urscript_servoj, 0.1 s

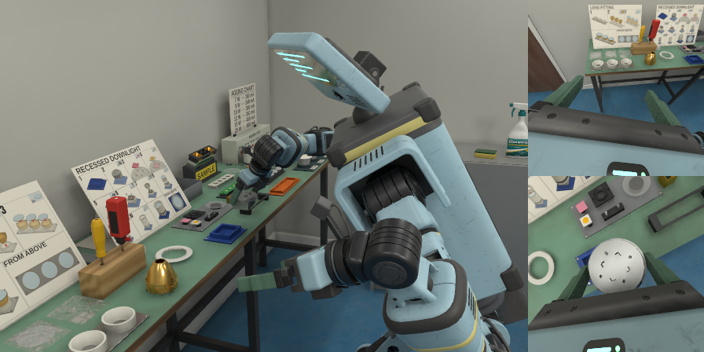R joints 99 53 -72 126 48 -102 -87, 508 -279 123, 48 -26 -84, -47 -88 0, 95. L joints -5 37 91 130 -70 86 -35, 269 510 281, 88 -30 -38, -39 -90 -20, 110. Torso joints 391. Base. Camera 132 1167 647, 20 -94 -29, -98 -20 -3
servoj([1.7218, 0.9306, -1.2598, 2.2038, 0.8451, -1.7777, -1.5244]) # right
rq_move(36) # right
servoj([-0.0808, 0.6382, 1.5827, 2.2748, -1.2273, 1.4968, -0.6077]) # left
rq_move(0) # left
set_torso([0.391])
set_base([0.000, 0.000, 0.0000])

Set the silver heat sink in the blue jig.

servoj([1.6636, 0.8999, -1.2966, 2.1748, 0.7697, -1.7734, -1.4498]) # right
rq_move(59) # right
